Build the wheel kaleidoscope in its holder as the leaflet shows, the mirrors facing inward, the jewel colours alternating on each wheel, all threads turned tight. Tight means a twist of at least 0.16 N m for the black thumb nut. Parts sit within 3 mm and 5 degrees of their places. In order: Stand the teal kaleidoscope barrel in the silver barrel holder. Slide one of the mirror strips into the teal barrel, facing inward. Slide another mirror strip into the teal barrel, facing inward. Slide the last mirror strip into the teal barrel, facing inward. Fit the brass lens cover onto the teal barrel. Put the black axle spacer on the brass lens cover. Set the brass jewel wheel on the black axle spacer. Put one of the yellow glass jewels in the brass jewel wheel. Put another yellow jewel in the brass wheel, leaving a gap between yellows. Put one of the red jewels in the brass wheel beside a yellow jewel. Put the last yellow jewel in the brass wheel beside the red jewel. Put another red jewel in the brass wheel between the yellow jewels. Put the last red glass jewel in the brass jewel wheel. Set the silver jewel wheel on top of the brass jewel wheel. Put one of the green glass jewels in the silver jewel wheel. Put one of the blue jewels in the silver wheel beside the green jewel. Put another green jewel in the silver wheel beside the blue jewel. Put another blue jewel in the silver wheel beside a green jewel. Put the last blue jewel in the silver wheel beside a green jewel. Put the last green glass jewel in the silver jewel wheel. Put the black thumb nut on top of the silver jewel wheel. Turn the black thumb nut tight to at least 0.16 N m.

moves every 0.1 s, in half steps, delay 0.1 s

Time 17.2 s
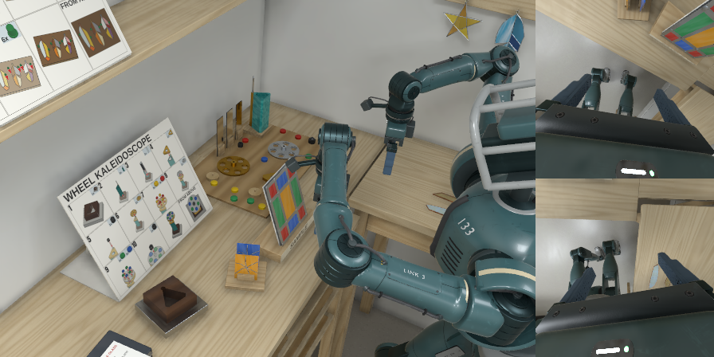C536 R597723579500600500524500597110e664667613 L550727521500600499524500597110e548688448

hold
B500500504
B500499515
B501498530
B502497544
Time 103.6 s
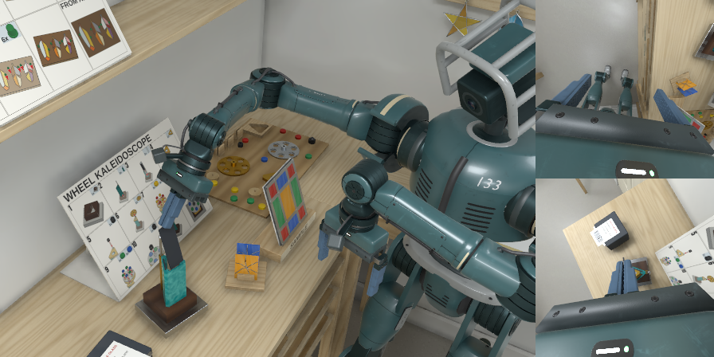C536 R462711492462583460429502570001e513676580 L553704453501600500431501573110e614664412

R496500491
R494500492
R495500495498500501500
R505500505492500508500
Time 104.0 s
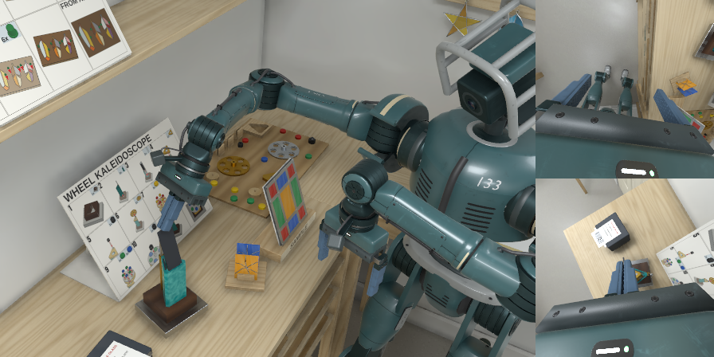C536 R461711490462583460429502570001e512676579 L553704453501600500431501573110e614664412

R517500516484500515500
R521500522482500516500
R519500521482500516500
R513502514489500510500
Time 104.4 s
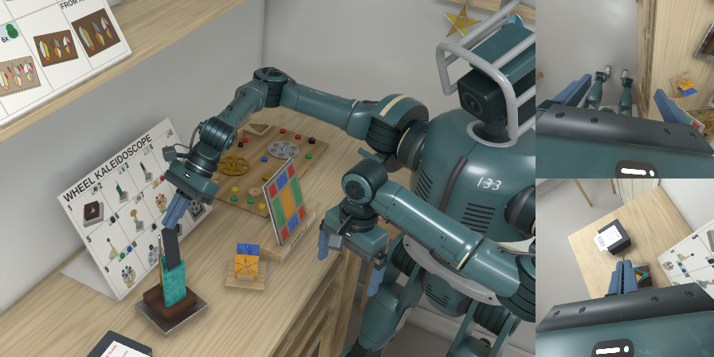C536 R464711493455576453429502571001e516678587 L553704453501600500431500573110e614664412

R505504505
R500504500
hold
hold
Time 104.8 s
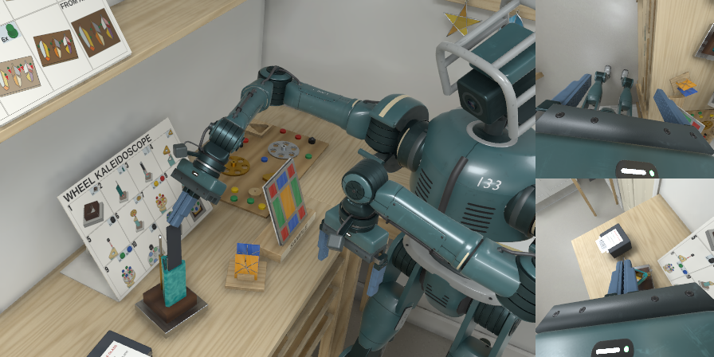C536 R465712494451571449429502571001e518680591 L553704453501600500431500573110e614664412

R500514502
R500530502
R501550502
R502562500
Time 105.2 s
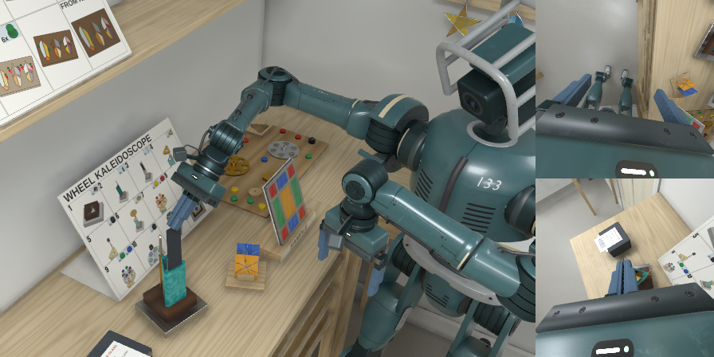C536 R465715494451571449429502571001e518680591 L553704453501600500431500573110e614664412

R502568500
R500568500
R500564500
R501558502
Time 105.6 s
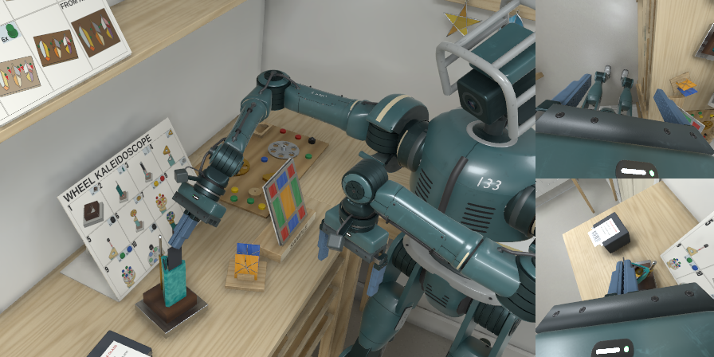C536 R465729495451571450429502571001e518683591 L553704453501600500431500573110e614664412

R501546502e495502495
R500532500
R500520500
R502518500502500499510
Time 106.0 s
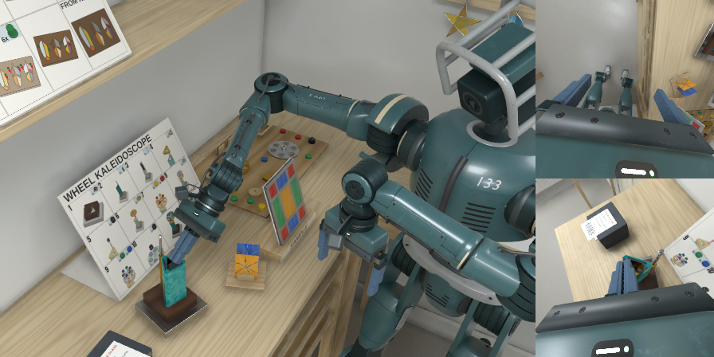C536 R465740495451571450429502571001e517684590 L553704453501600500431500573110e614664412

R500510500502500500509
R500502500500500500500
hold
hold
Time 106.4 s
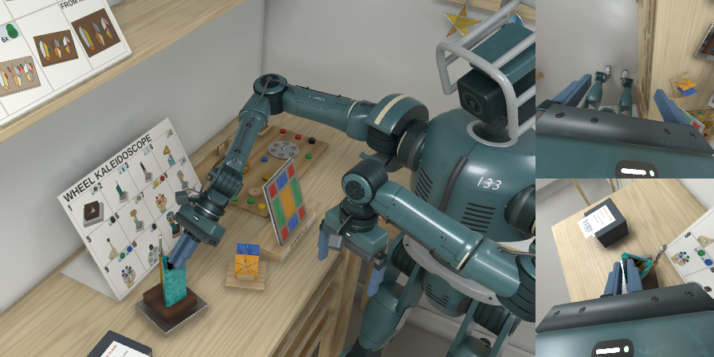C536 R465742495451572450429501571010e517685590 L553704453501600500431500573110e614664412

R500500500
hold
hold
R503488505500498500540
R506480516502498499540
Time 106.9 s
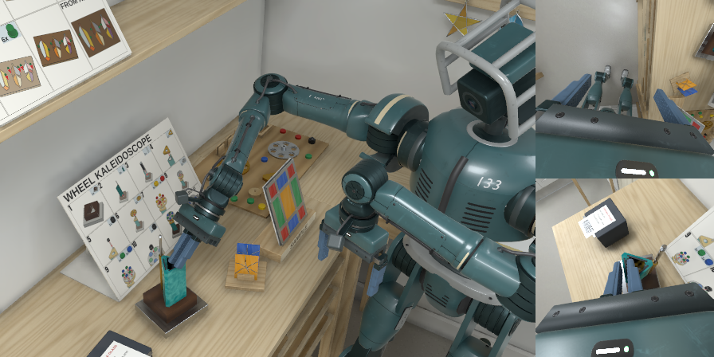C536 R465742495451572450429501571010e517685590 L553704453501600500431500573110e614664412

R520486550507494496540
R536496585510488492540
R544500606511486488540
R549504611513486489539
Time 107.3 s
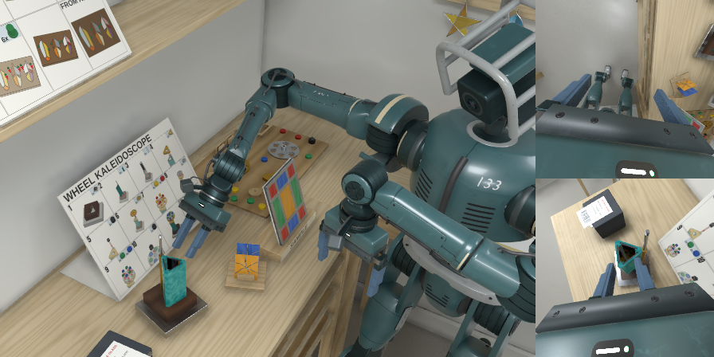C536 R470739505456575451426501567038e523684599 L553704453501600500431500573110e614664412

R550506613515486489500e579506571
R550508613515486489500e583510564
R550512615515484489500e586510559
R550516615517484488500e579502547
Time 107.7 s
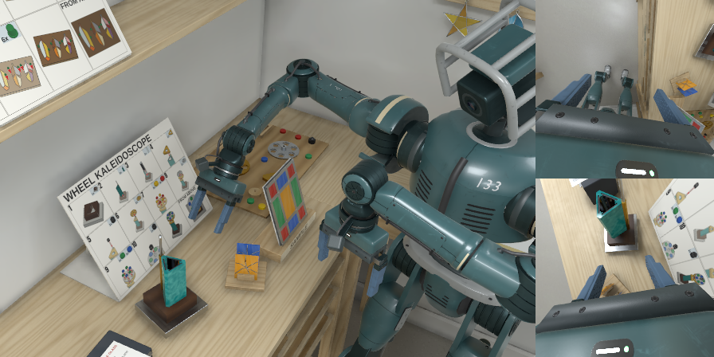C536 R481741530468583455419501559074e541685615 L553704453501600500431500573110e614665412

R550524615517484488500e577500538
R548526615517484490500e575496531
R548528615519484490500e572492526
R548528615518484492500e573492522
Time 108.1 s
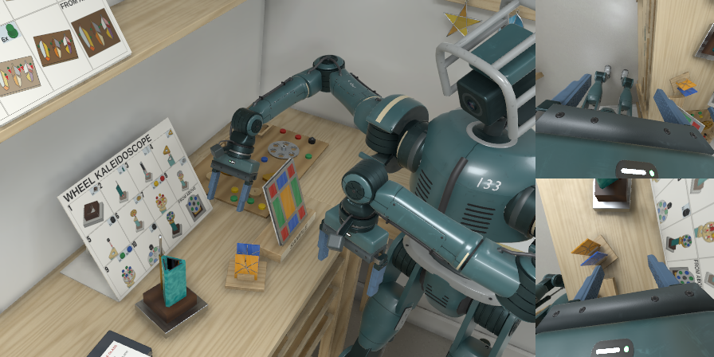C536 R492745555479590462413501549077e559685624 L553704453501600500431500573110e614664412

R548526615518486492500e568492517
R546526614518486492500e561490511
R546526614518484492500e556488508
R548526615518484492500e552484505
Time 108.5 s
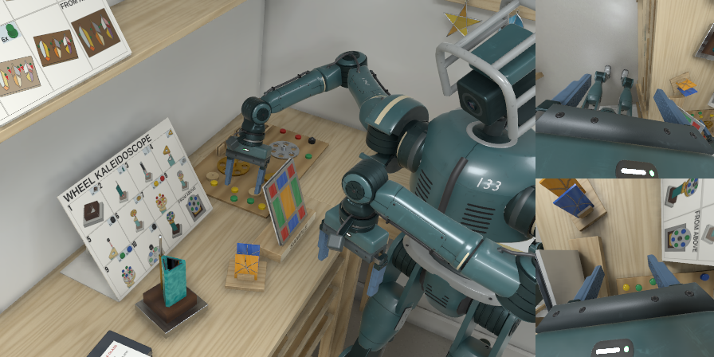C536 R503751580488595472408500539077e574683628 L553704453501600500431500573110e614665412

R548526615518486494500e551484502
R546524613517486496500e543488500
R544524612517484496500e537490499
R543524608517484496500e533490498
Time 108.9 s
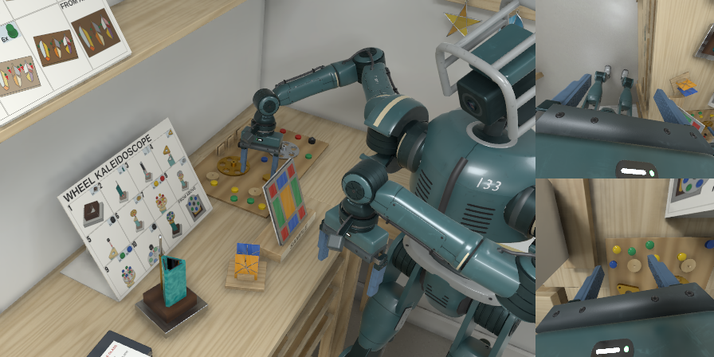C536 R513757605495599484404500528077e585680629 L553704453501600500431500573110e614664412

R538524594517486496500e525492498
R530524578517486496500e509478498
R521534557511490497500e486472499
R516542537e478474499
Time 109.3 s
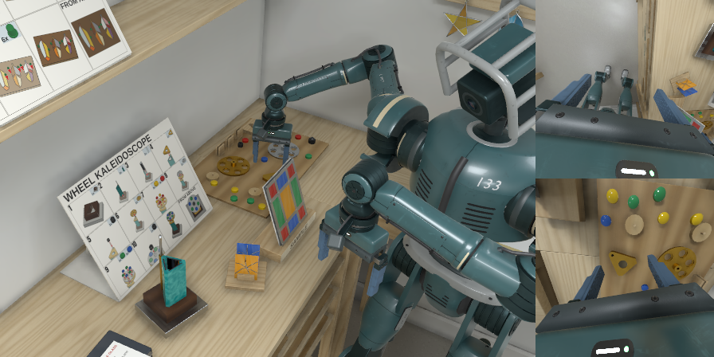C536 R522762626499600496401499517077e591677628 L553704453501600500431500573110e614664412

R509550521e477494501
R503552511e485518502
R501540504e491518502
R500526500
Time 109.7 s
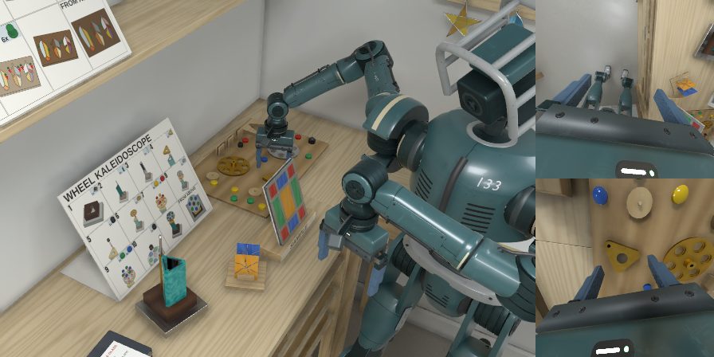C536 R524773632500600498401500515077e586676629 L553704453501600500431500573110e614664412

R500512500
hold
hold
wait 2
R500512500501498502500
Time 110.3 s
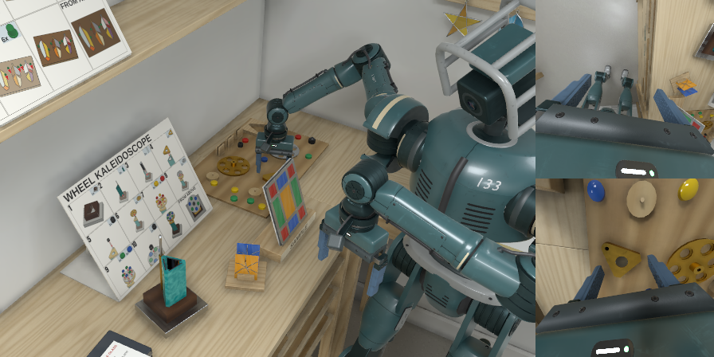C536 R524777632500600498401500515077e585678629 L553704453501600500431500573110e614664412

R500524502501496502500
R498526500
R498522500
R500514500
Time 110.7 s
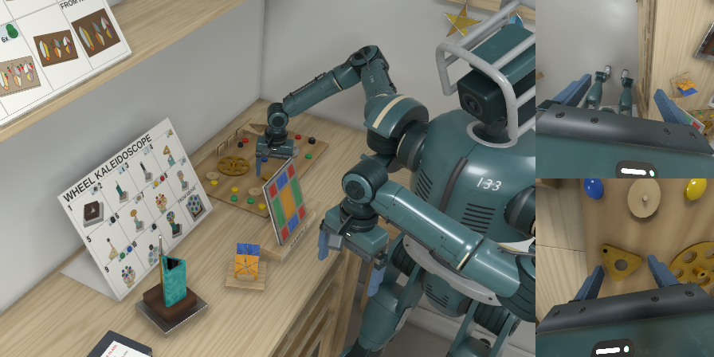C536 R524781632499600499401499513077e584680629 L553704453501600500431500573110e614664412

R500506500
hold
hold
R500500500500500500460
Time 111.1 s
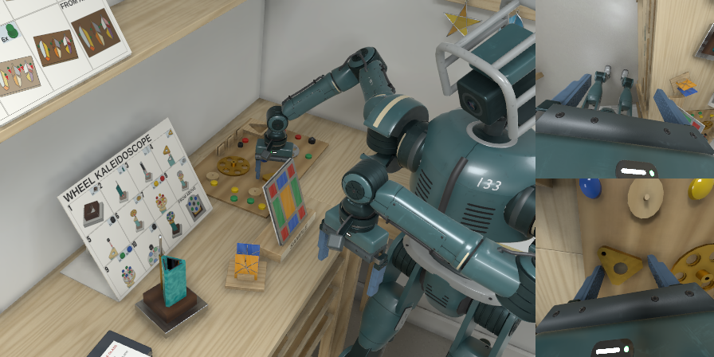C536 R524783632499600499401499513077e583681629 L553704453501600500431500573110e614664412

R500500500500500500460
R500500500500500500460
R500500500500500500460
R500500500500500500490
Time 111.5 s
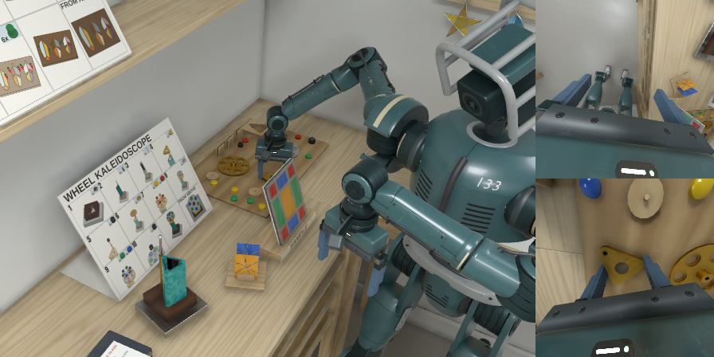C536 R524783632499600499401499513062e583681629 L553704453501600500431500573110e614664412

R500500500500500500490
R500500500500500500490
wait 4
R500484500
R499468496500502500500
R490454475500516500500
R480448450500530500500
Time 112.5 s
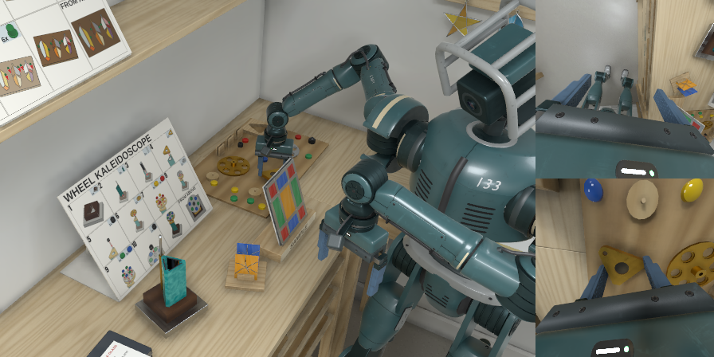C536 R524778631499600499401499516062e584679629 L553704453501600500431501573110e614664412

R467448426500544500500
R459450407500556500500e468482496
R457452401500560500500e462492497
R457452401500560500500e452496494
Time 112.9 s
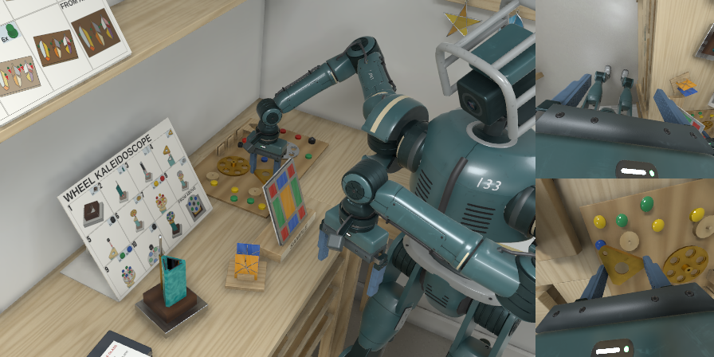C536 R516766614499600500413499550062e580673628 L553704453501600500431501573110e614665412

R457452401500562500500e448502493
R457452399500562500500
R457450401498562500500
R457452401498562501500
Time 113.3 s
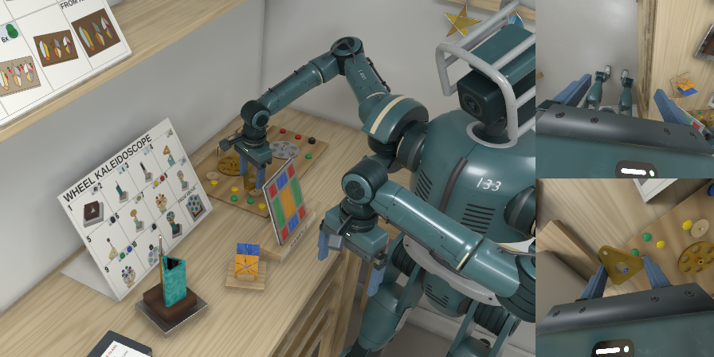C536 R506755592500600501444499583062e568673626 L553704453501600500431501573110e614665412

R457452401500562502500
R457452401500562500500
R457452401498562500500
R457452401498562501500
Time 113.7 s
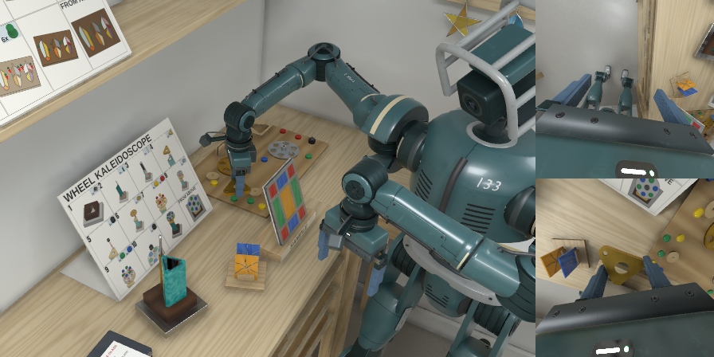C536 R497744570500600500487500599062e552676621 L553704453501600500431501573110e614665412

R455450398500562502500
R457452401500562502500
R460458405498562501500
R461466410498562501500
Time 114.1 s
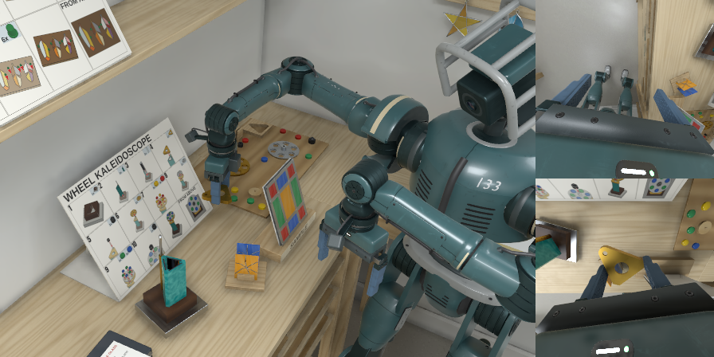C536 R487733548500600500534500594062e533681609 L553704453501600500431501573110e614665412

R458472405500558500500e430516417
R454474396500554500500e433510407
R453480391500554502500e441508399
R452486393500558502500e450506395
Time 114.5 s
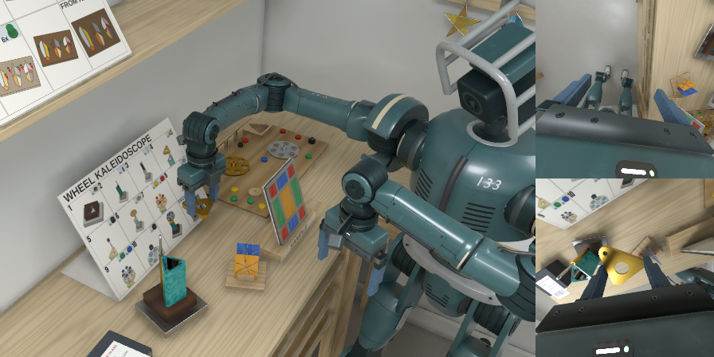C536 R477727526501600499570500571062e518685591 L553704453501600500431501573110e614664412

R456488396500558502500e459498393
R458490403500554502500
R466494421500544502500
R475500444500532502500
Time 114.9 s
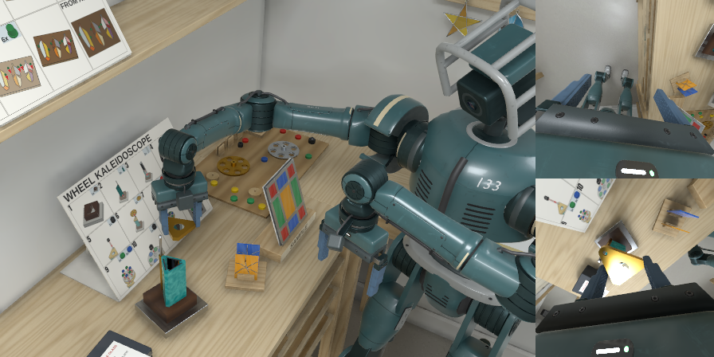C536 R468725504501600499593499537062e509685567 L553704453501600500431501573110e614665412

R485508469498518501500
R494516490
R498512500
hold
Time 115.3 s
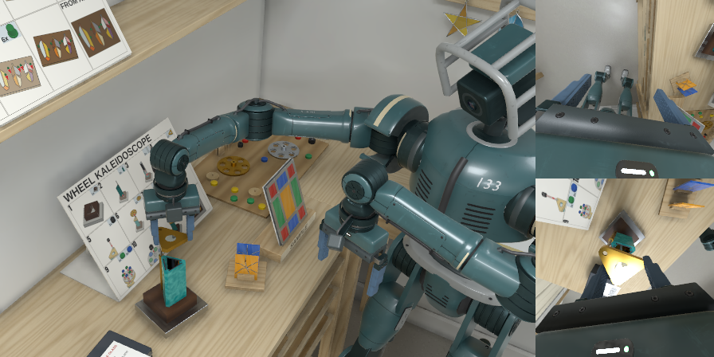C536 R465727498500600499597500526062e507685559 L553704453501600500431501573110e614664412

R500500500
hold
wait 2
R500508500502500500500
R498514500
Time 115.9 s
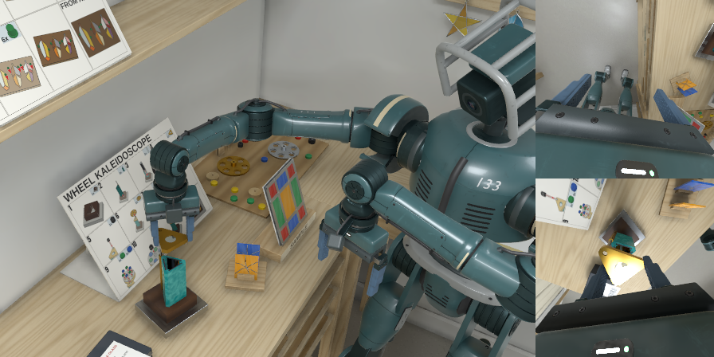C536 R465727498500600499597500526062e507686559 L553704453501600500431500573110e614665412

R498516500
R500514500
hold
R500502500
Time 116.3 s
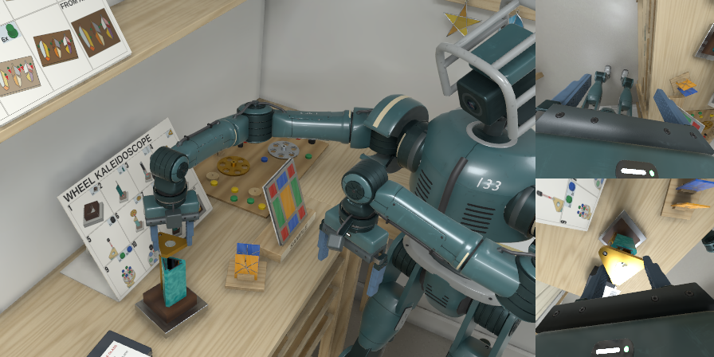C536 R465731498500600499597500526062e507687558 L553704453501600500431501573110e614665412

hold
hold
R500512498
R500528498
R500540500
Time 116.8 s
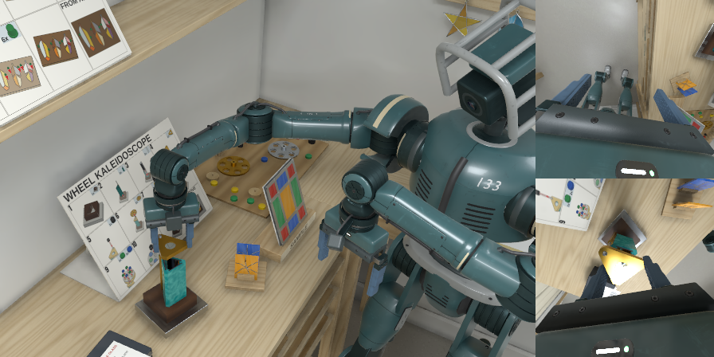C536 R465733498500600499597500526062e507687558 L553704453501600500431500573110e614665412

R502546500
R502540500
R500530500
R500520500
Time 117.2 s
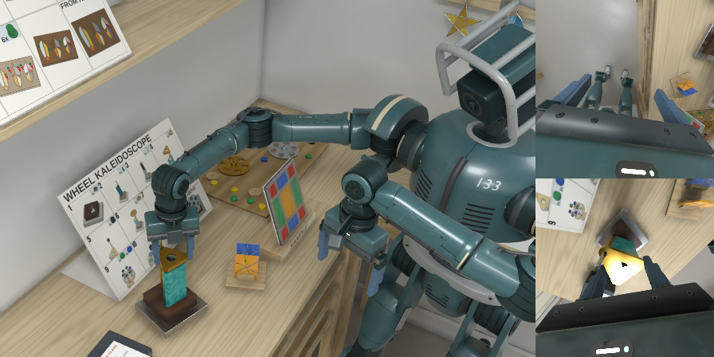C536 R465742498500600500597500526062e508691559 L553704453501600500431501573110e614665412

R500514500
R500506500
R500502500500500498500
hold
